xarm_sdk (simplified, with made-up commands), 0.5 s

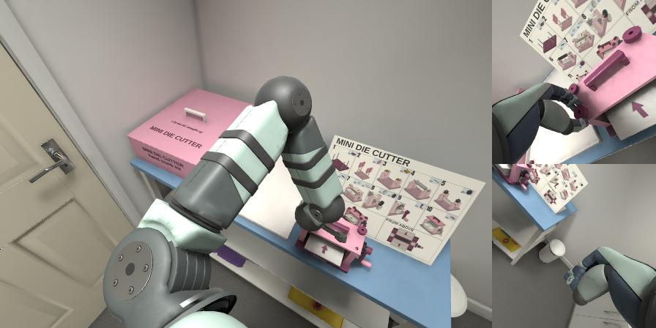R 393 -413 243, -1 0 -100, 94 35 -1, 0, tips 18 37 68, 15 38 104, 5 37 62, -9 34 56. L 469 248 126, -1 0 -100, -83 -55 0, 22, tips 11 -22 105, 20 -57 105, 6 -56 105, -9 -34 55. Base. Head 54 46. Camera 102 64 756, 40 57 -72, 81 -58 0
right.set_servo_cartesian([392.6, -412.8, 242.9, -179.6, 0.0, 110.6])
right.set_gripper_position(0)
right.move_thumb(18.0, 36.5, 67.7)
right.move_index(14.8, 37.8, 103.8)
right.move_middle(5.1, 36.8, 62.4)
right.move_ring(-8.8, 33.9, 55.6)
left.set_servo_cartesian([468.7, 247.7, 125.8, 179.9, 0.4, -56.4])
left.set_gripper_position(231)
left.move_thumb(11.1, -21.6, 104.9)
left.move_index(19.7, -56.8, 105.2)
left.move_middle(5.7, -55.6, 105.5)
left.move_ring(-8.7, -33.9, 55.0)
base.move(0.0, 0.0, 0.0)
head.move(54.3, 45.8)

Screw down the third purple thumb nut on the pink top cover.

right.set_servo_cartesian([392.3, -411.8, 243.4, -179.6, 0.0, 110.6])
right.move_thumb(18.6, 36.7, 67.2)
right.move_index(14.2, 39.1, 104.1)
right.move_middle(5.1, 36.8, 62.2)
right.move_ring(-8.8, 33.9, 55.5)
left.set_servo_cartesian([468.7, 248.2, 124.9, 179.9, 0.2, -74.0])
left.set_gripper_position(47)
left.move_thumb(13.2, -35.3, 100.5)
left.move_index(18.9, -50.5, 103.4)
left.move_middle(4.7, -49.8, 102.7)
left.move_ring(-8.7, -34.0, 52.0)
head.move(54.2, 45.8)
